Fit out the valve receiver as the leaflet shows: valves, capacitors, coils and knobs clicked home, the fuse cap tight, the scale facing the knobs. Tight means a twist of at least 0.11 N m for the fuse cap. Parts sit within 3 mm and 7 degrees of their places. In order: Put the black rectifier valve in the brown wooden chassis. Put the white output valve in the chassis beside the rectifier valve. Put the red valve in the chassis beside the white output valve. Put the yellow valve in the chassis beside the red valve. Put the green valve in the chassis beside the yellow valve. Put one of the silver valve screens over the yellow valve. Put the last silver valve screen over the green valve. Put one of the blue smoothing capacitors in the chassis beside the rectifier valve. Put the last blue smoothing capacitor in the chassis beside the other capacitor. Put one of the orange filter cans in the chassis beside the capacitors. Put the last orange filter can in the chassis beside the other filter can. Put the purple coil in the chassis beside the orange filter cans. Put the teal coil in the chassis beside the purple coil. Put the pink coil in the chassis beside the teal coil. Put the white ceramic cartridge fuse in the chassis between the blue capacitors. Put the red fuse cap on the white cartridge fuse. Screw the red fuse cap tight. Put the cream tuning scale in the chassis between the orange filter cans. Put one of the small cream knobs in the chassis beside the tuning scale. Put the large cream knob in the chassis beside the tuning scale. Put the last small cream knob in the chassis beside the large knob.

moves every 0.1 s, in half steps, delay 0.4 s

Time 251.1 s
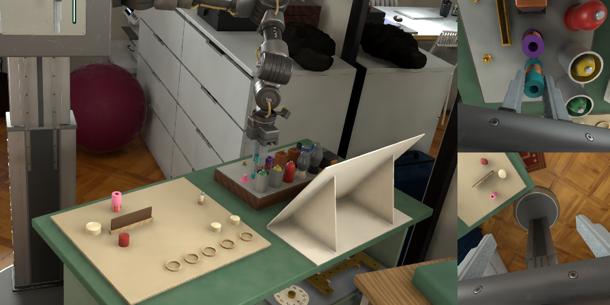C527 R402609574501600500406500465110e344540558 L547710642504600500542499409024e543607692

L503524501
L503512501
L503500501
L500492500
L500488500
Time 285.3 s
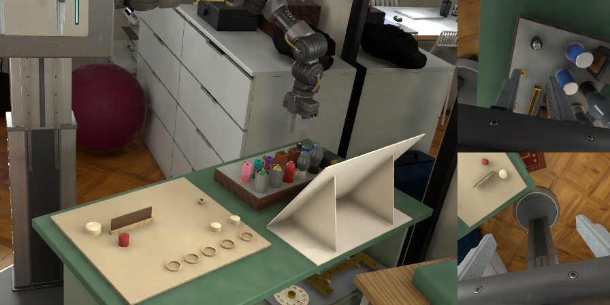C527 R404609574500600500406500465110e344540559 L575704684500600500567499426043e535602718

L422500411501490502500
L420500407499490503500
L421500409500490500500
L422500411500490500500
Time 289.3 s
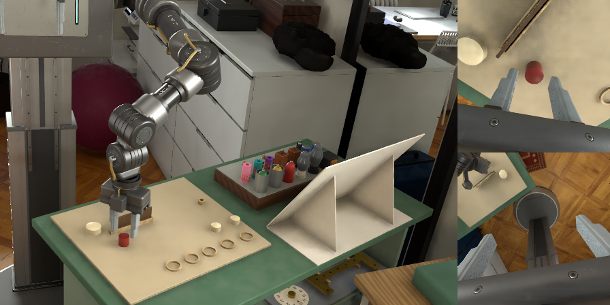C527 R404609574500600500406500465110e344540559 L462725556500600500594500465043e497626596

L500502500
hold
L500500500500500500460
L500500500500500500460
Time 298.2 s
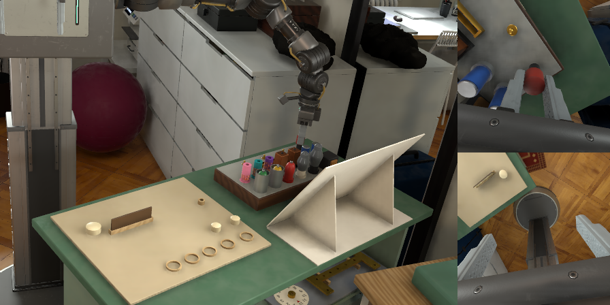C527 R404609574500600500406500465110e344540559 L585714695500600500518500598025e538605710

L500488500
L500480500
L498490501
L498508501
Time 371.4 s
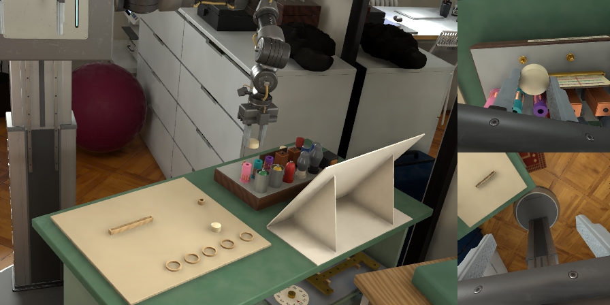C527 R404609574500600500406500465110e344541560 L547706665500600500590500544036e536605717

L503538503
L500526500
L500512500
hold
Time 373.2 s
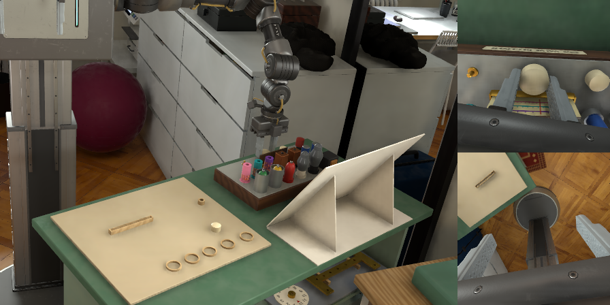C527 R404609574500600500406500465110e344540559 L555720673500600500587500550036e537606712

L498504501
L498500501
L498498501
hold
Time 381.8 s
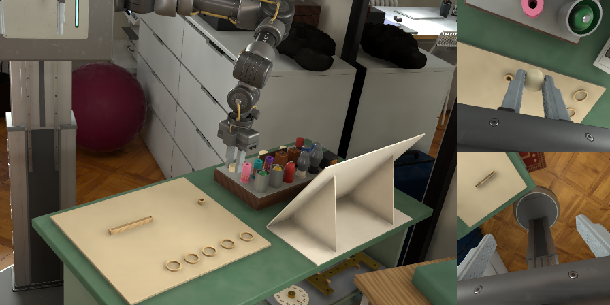C527 R404609574500600500406500465110e344540559 L529703622500600500570500429024e545608674

L524514604500506500500
L519526589500506500500
L516536569
L511544543
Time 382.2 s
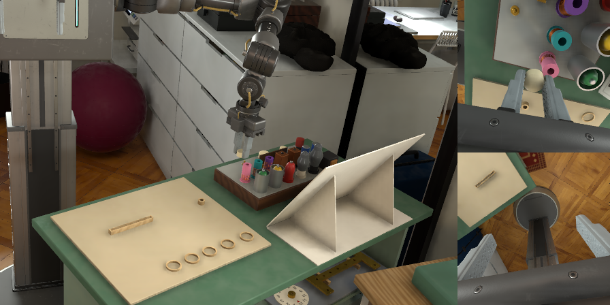C527 R404609574500600500406500465110e344540559 L535704644500600500567500425024e542606697

L507548521
L502540506
L500526500
L498512501
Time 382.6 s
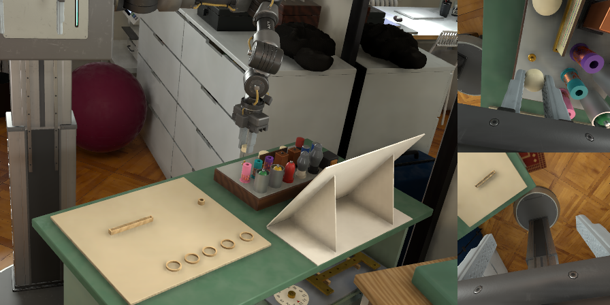C527 R404609574500600500406500465110e344540559 L538711658500600500565500424024e539605708

hold
hold
hold
hold
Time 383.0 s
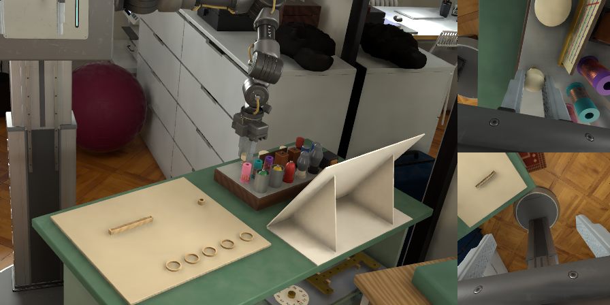C527 R404609574500600500406500465110e344540559 L538717659500600500565500424024e540606706

hold
L499500498500502500500
L501498497
hold
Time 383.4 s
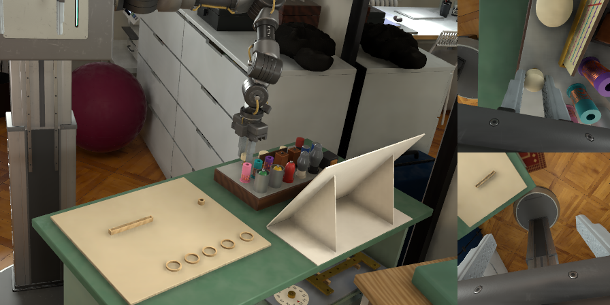C527 R404609574500600500406500465110e344540559 L538717659500600500565500424024e540606706

hold
hold
L498504501
L498506501
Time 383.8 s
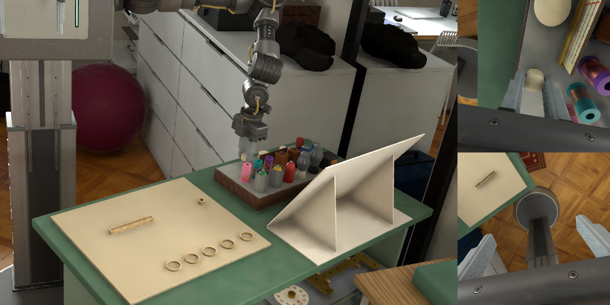C527 R404609574500600500406500465110e344540559 L539717659500600500564500423024e540606706

L498510501
L498512501
L500514500
L499512498
L500512500
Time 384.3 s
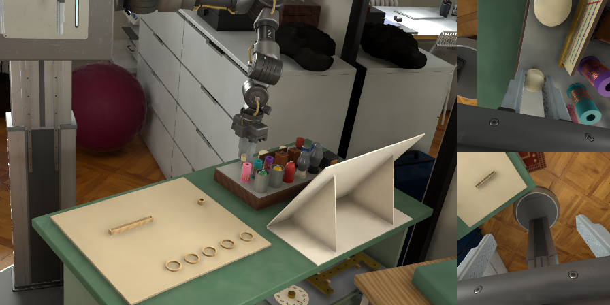C527 R404609574500600500406500465110e344540559 L538718659500600500564500423024e540606705

L500512500
L500508500
hold
L500502500
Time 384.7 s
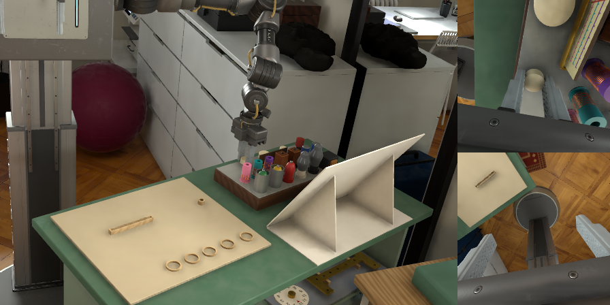C527 R404609574500600500406500465110e344540559 L538721659500600500564500423024e541607703

L500498500
L500496500
hold
hold
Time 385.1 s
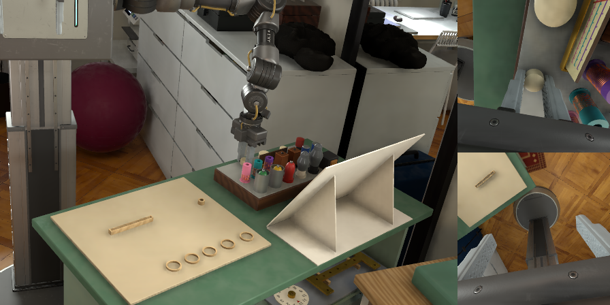C527 R404609574500600500406500465110e344540559 L538721659500600500564500423024e541607703

L500496500500500500515
L500496500500500500512
hold
hold
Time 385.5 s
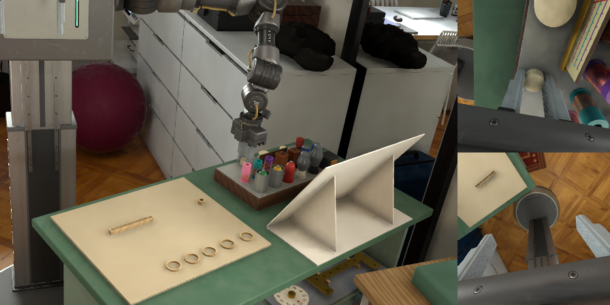C527 R404609574500600500406500465110e344540559 L538721659500600500564500423024e541607703

hold
L500490500
L500478500
L498456501
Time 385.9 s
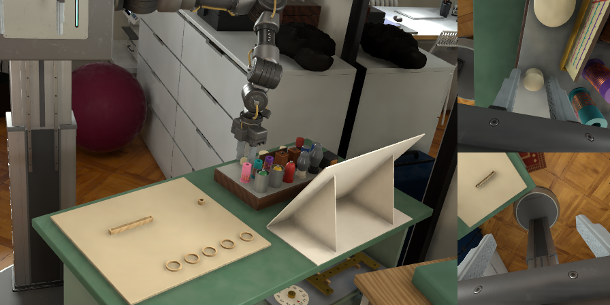C527 R404609574500600500406500465110e344540559 L538720659500600500564500423036e541607704

L497436499
Re502500499 L500414500e483490542
L500402500e482494545
L497396499
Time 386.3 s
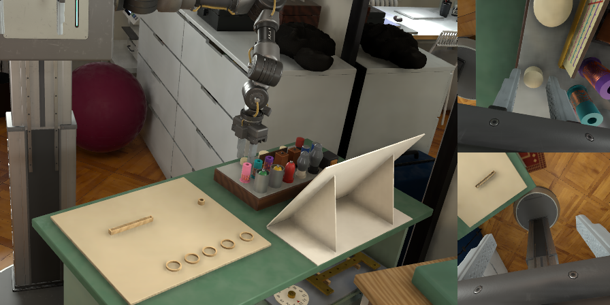C527 R404609574500600500406500465110e344540559 L538716659500600500564500423036e540606706

L498398501
Re502500499 L500402500e493480515
Re502500499 L500410500e496464506
L500424500e496452501
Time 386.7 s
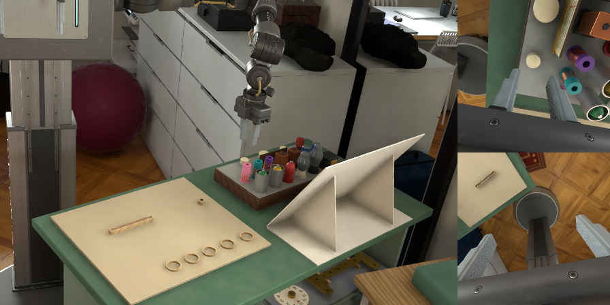C527 R404609574500600500406500465110e344541559 L538697659500600499564499423036e536604715

L500438500e497454497
L499458498e499464496
L499472498e499474496
L500486500e499486496
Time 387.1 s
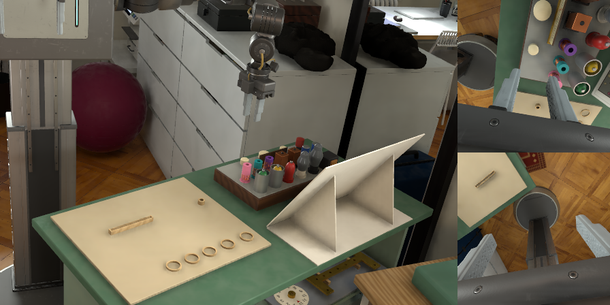C527 R404609574500600500406500465110e344541559 L539679659500600499564499423036e535597718

Le499496498
hold
hold
hold
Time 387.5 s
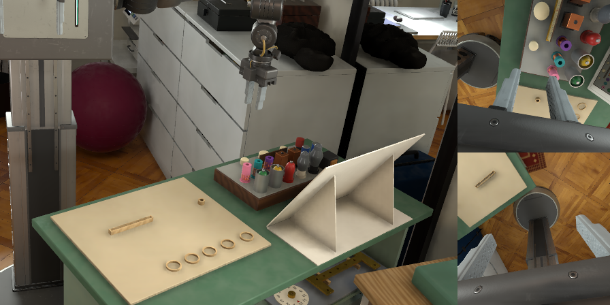C527 R404609574500600500406500465110e344541559 L539672659500600500564500423036e534592718

hold
hold
L498500501
hold
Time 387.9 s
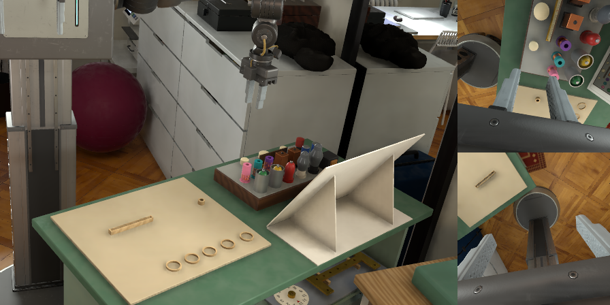C527 R404609574500600500406500465110e344540559 L539672659500600500564500423036e534592718

hold
hold
hold
hold
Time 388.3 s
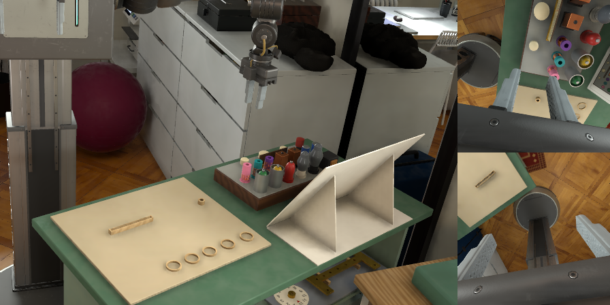C527 R404609574500600500406500465110e344540559 L538672659500600500564500423036e534592718

hold
hold
hold
hold
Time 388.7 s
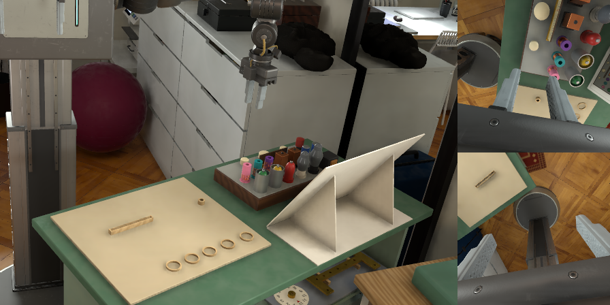C527 R404609574500600500406500465110e344540559 L538672659500600500564500423036e534592718

done
